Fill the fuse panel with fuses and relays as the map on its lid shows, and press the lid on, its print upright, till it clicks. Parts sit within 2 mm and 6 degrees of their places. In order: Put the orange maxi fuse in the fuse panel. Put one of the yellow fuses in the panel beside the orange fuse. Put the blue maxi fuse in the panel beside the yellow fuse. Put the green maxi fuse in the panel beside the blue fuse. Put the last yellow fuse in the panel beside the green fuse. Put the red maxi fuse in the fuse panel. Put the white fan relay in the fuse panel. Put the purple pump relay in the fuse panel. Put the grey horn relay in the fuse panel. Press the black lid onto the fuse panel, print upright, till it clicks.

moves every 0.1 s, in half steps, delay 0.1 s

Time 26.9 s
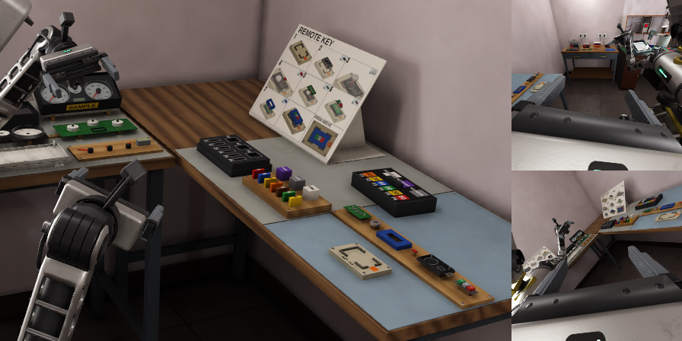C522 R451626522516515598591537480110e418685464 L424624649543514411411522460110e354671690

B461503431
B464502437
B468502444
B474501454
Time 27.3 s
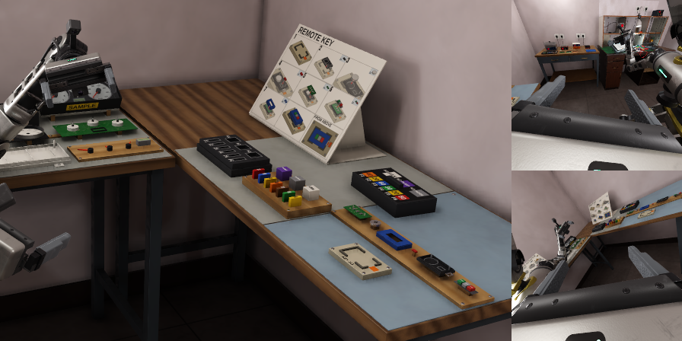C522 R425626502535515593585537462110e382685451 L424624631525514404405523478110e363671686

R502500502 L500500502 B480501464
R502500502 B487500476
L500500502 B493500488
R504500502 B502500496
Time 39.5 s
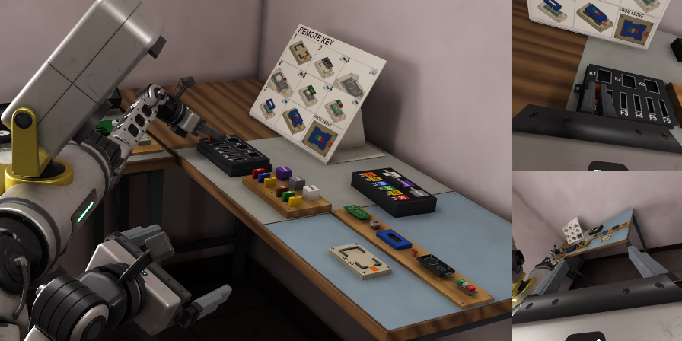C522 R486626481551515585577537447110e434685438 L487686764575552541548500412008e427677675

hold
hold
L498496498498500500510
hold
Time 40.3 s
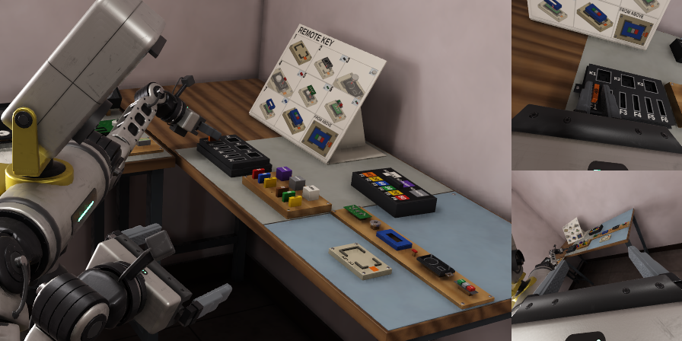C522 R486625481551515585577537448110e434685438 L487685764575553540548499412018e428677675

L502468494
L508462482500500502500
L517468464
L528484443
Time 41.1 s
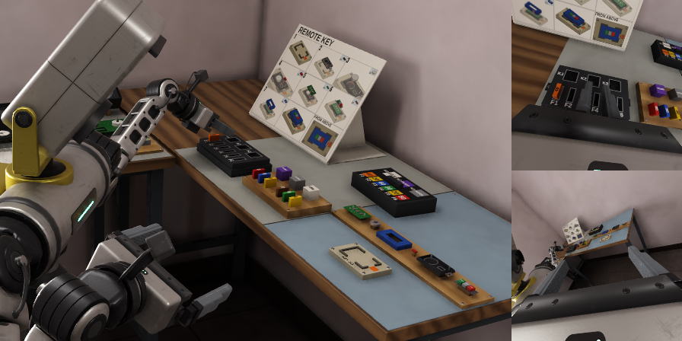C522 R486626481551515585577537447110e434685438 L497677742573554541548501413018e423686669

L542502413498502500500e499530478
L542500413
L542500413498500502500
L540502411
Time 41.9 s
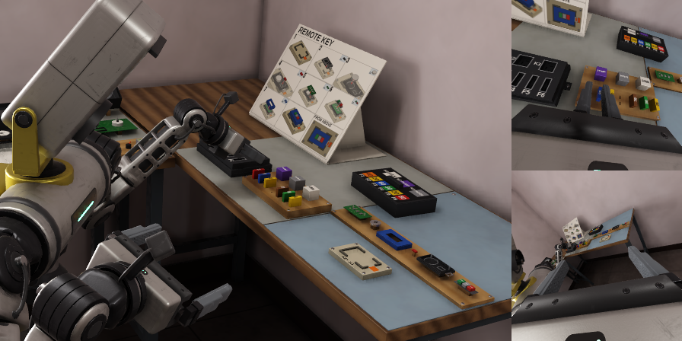C522 R486626481551515585577537447110e434685438 L515679705573555540548500412018e423694662

L517510464
L511508478
L504504490500500500500
L502502496
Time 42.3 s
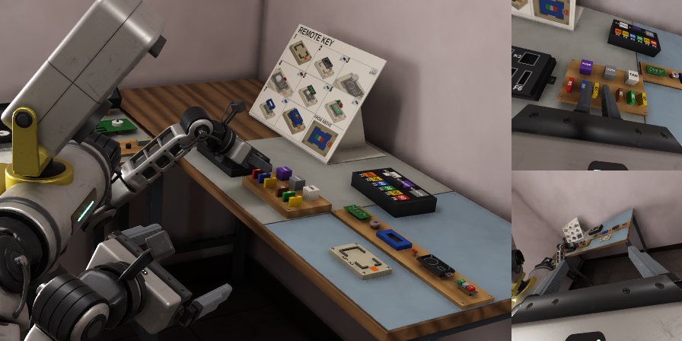C522 R486626481551515585577537447110e434685438 L518680700572556540548500412018e424695662

hold
hold
hold
L508510506
L518520510
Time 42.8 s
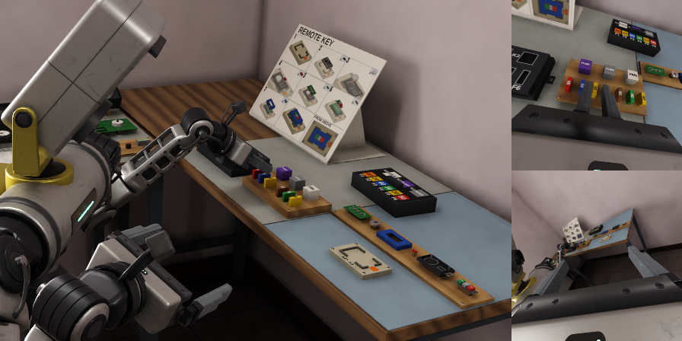C522 R486626481551515585577537447110e434685438 L518681699573556540548500412018e424695662

L520526511
L516528508
L510524506
L506516502
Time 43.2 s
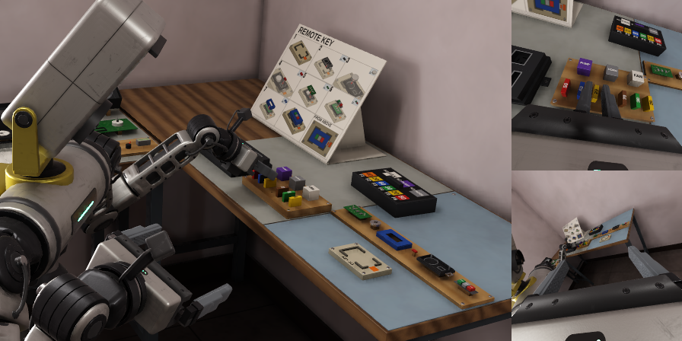C522 R486626481551515585577537447110e434685438 L522687702573556539548500412018e425696661

hold
hold
L500500500500500500482
hold
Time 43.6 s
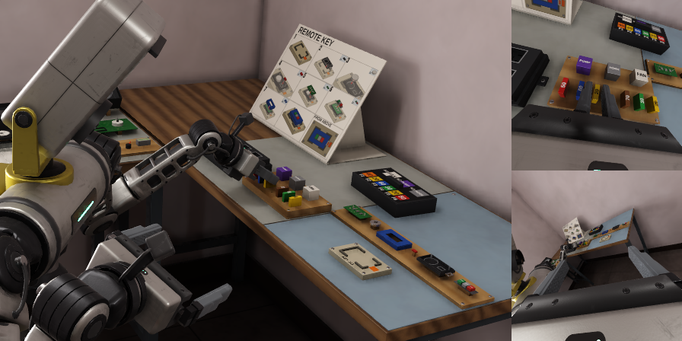C522 R486626481551515585577537447110e434685438 L522688702573556539548500412018e425696661

hold
hold
L500498500
L500490500
L500478500
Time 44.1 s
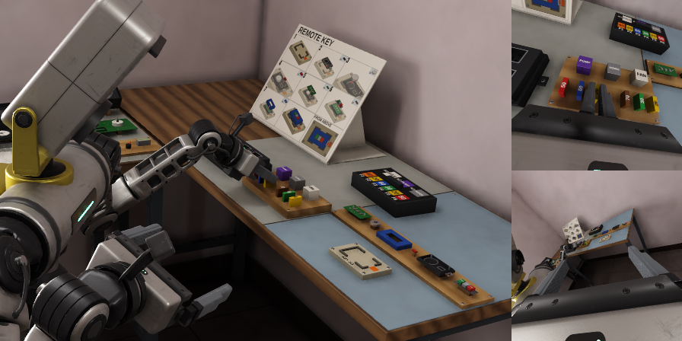C522 R486626481551515585577537447110e434685438 L522688702572556539548500412007e425696661

L500466500
L500456502
L496448510
L489446522
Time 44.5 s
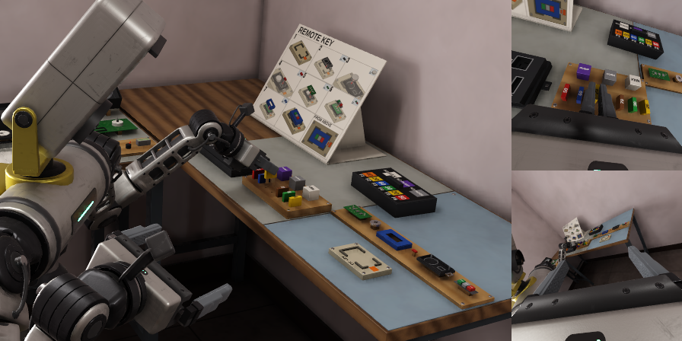C522 R486626481551515585577537447110e434685438 L522680702573556539548500412007e428692665

L475462543
L462482565
L456496579
L454500583
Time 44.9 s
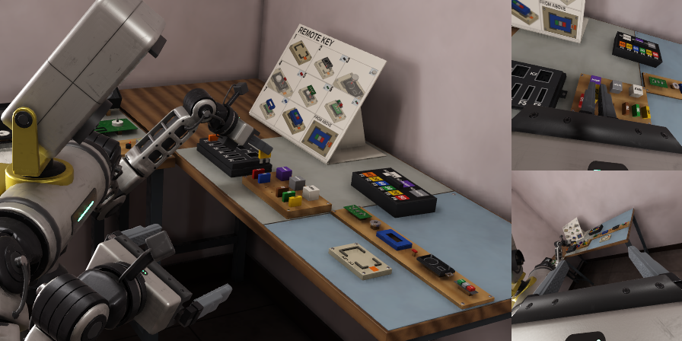C522 R486626481551515585577537448110e434685438 L516673713573556539548500412007e427689667

L454502583
L454500583
L454500583
L454500585
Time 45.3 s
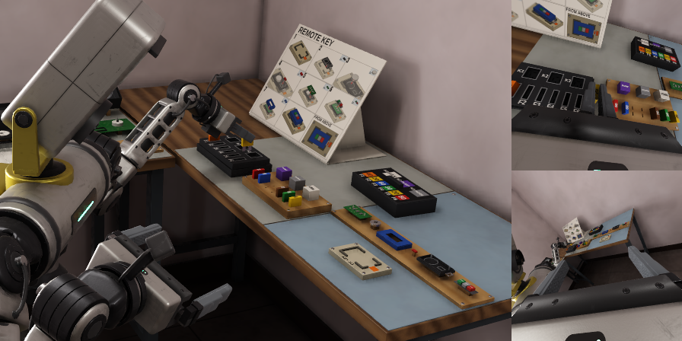C522 R486626481551515585577537448110e434685438 L505673732573556539548500412007e426686669

L452500585
L454500581
L458504573
L464508563
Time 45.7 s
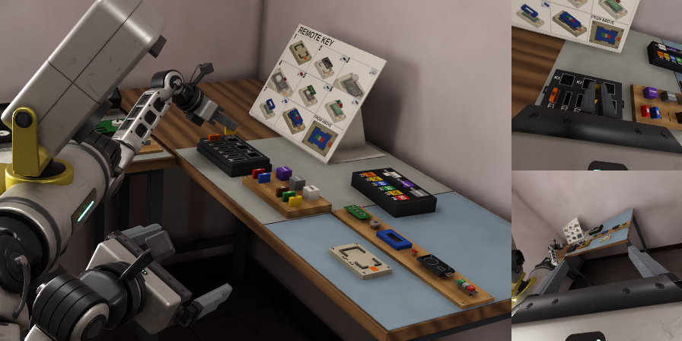C522 R486626481551515585577537448110e434685438 L495673750573556539548500412007e428679674

L477518543
L489528522
L496524508
L498514502
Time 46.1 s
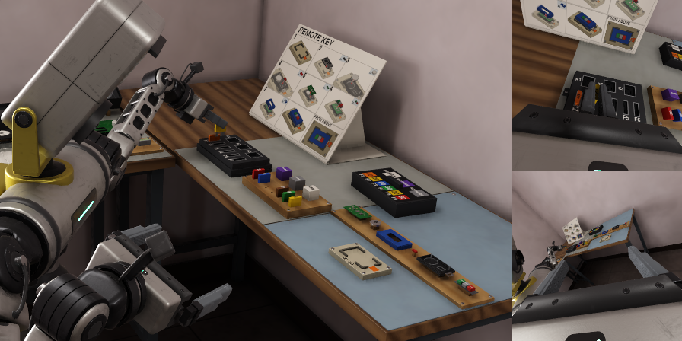C522 R486626481551515585577537448110e434685438 L490677758572556540548500412007e428678675

hold
L502502498
hold
L500500500
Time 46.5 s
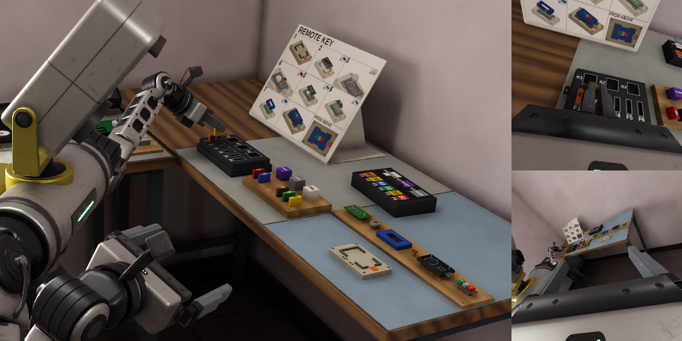C522 R486626481551515585577537447110e434685438 L491678758572556540548500412007e428678674

hold
L500510500
L500520500
L498524500
L498524500
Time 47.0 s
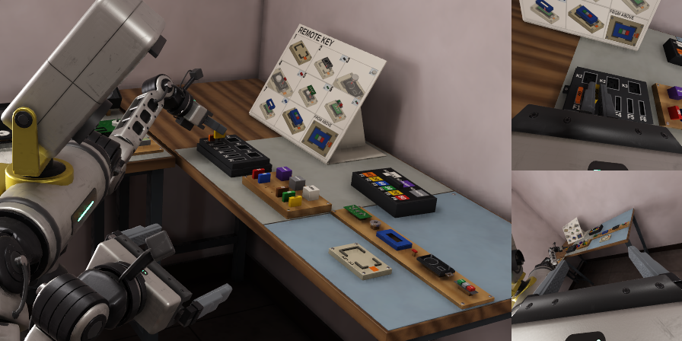C522 R486626481551515585577537447110e434685438 L490681758572556540548500412007e427679674

L500524500
L500524500
L500532498498502504500
L500538498496500506500
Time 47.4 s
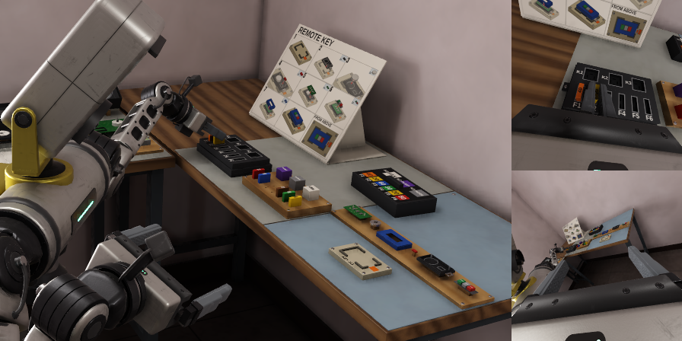C522 R486626481551515585577537448110e434685438 L490685758573555540548501412007e427681673

L498548500494500506500
L498558500492500506500
L498552500
L498550500e506510494
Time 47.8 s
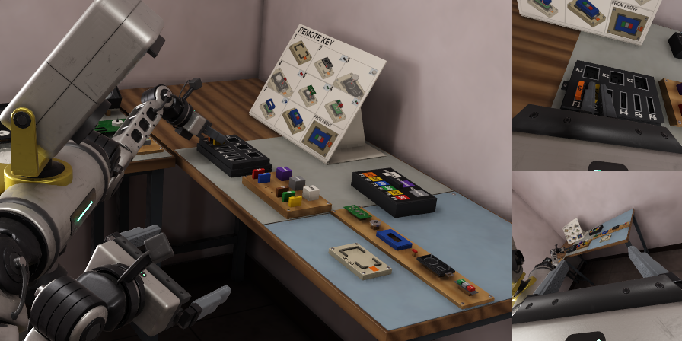C522 R486626480551515585577537448110e434685438 L490686758573555541548502412007e427681672

L498536500e506506496
L498518500494500504500
L498508498496500502500
L500498498
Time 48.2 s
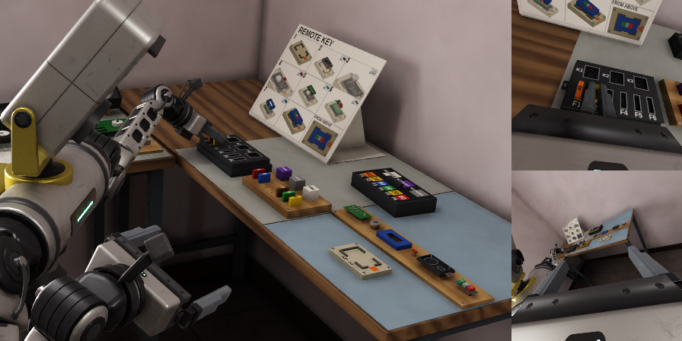C522 R486626481551515585577537447110e434685438 L490686758573556540548501412007e428682672

hold
L500496498498500500500
hold
hold
L498496498498500500511
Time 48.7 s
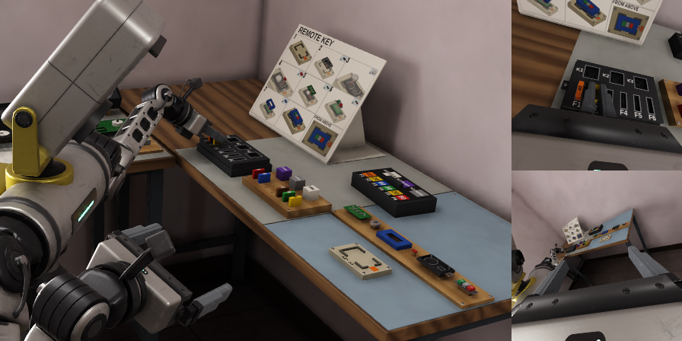C522 R486625481551515585577537447110e434685438 L490686758572556540548500412007e428681673

hold
L500498500500500500500
hold
L500494500
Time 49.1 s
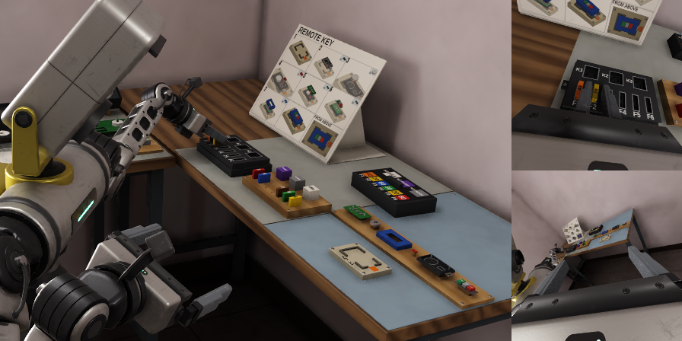C522 R486626481551515585577537447110e434685438 L490685758572556540548500412018e428681673

L500482500
L502470494
L506462484
L515466466
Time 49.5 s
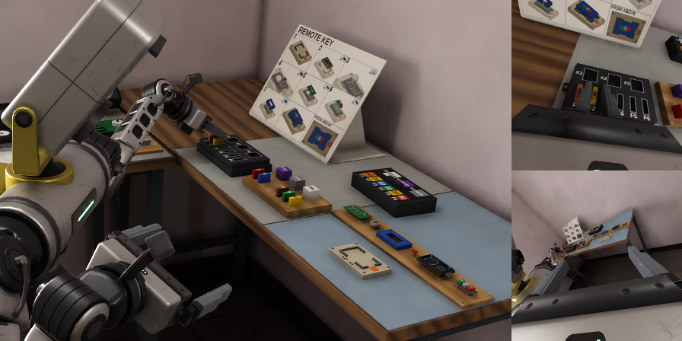C522 R486626481551515585577537447110e434685438 L491681757572556540548500412018e427680673

L525480445
L532496429
L536500421
L538500417e497536476
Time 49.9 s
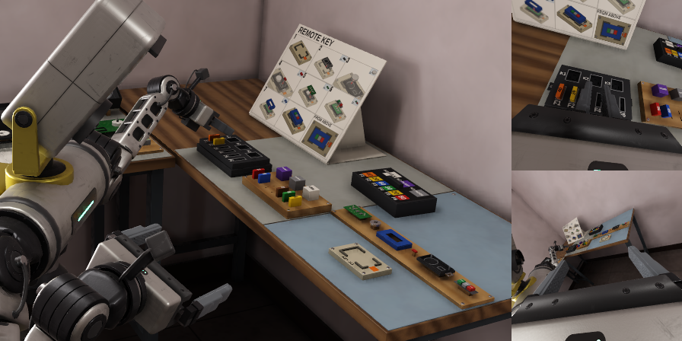C522 R486626481551515585577537447110e434685438 L496677744572556540548500412018e425686669

L540500415
L540500415
L538500415
L536504419
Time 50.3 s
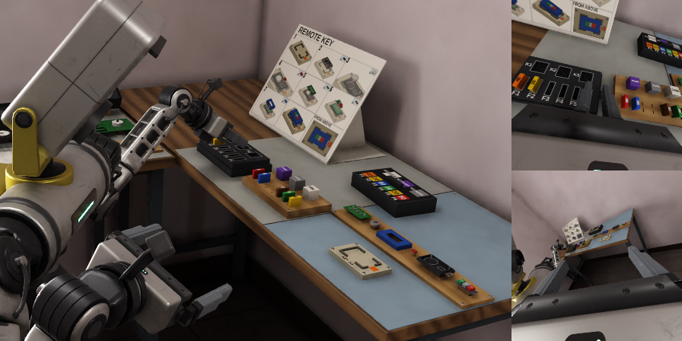C522 R486626481551515585577537447110e434685438 L505677725572556540548500412018e424692665

L534508425
L530512435
L523514449
L517512464
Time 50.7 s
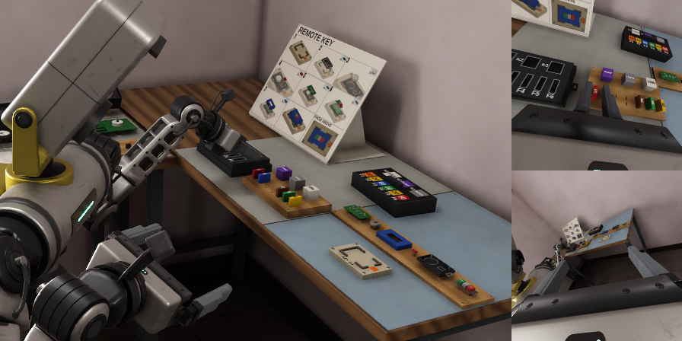C522 R486626481551515585577537447110e434685438 L512679709572556540548500412018e424695662

L511508480
L504506490
hold
L500500500
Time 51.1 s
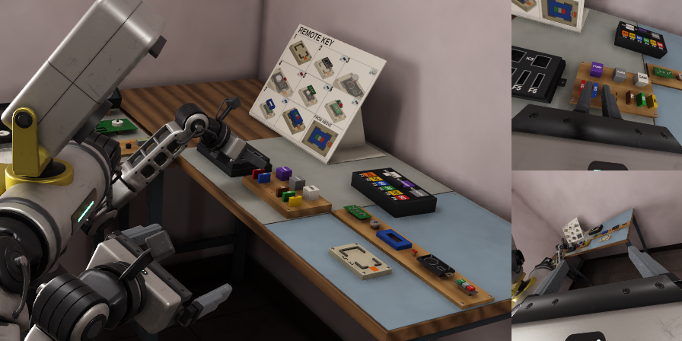C522 R486626481551515585577537447110e434685438 L514680705572556540548500412018e424696661

hold
hold
L508510504
L518522510
L520530511
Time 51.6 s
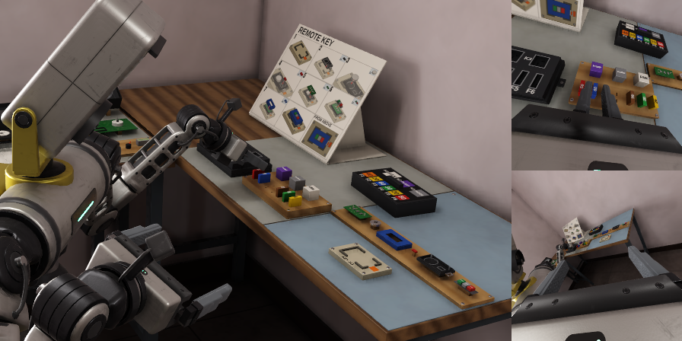C522 R486626481551515585577537447110e434685438 L516683707572557539548500412018e425696661

L516528508
L510522506
L506514504
hold
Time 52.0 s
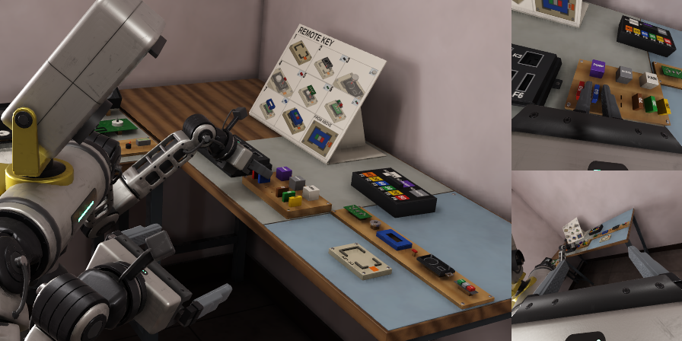C522 R486626481551515585577537447110e434685438 L519688708572557539548500412018e426697660

L500502500
L500500500500500500482
hold
hold
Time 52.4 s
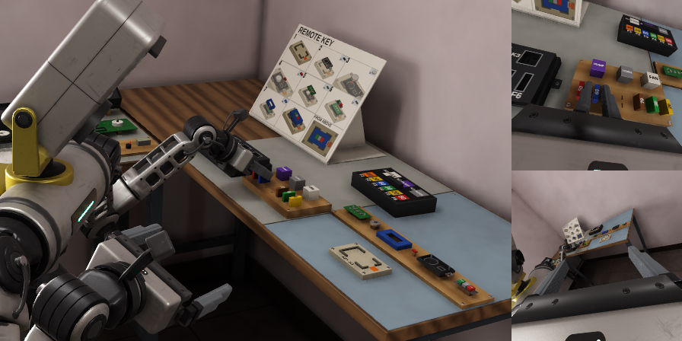C522 R486626481551515585577537447110e434685438 L519688708573557539548500412008e426697660

hold
L500498500
L500488500
L500476498
L500462498
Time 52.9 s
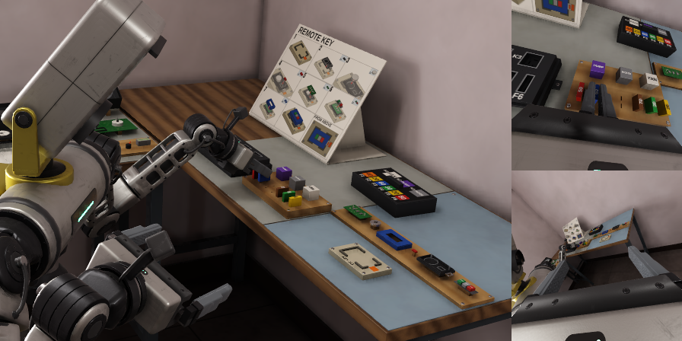C522 R486626481551515585577537447110e434685438 L519685708573556539548500412007e426696661

L498452502
L492446516
L483448532
L469468555
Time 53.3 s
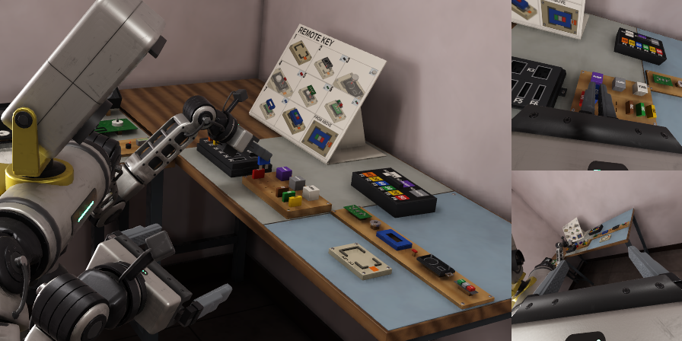C522 R486626481551515585577537447110e434685438 L517674711573557539548500412007e429691666

L456488577
L450498589
L448500593
L447500595
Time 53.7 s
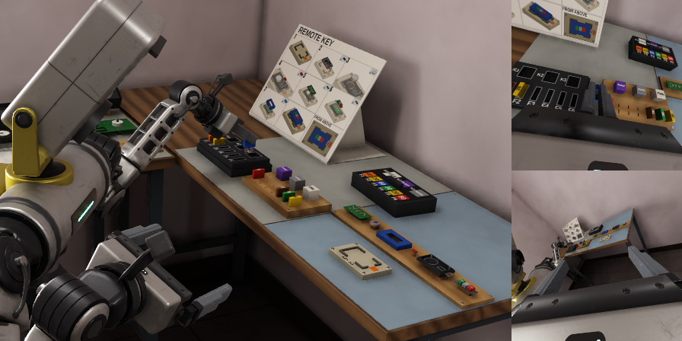C522 R486626481551515585577537448110e434685438 L506673730573557539547500412007e428688668

L448500593
L452502585
L460508571
L473518547
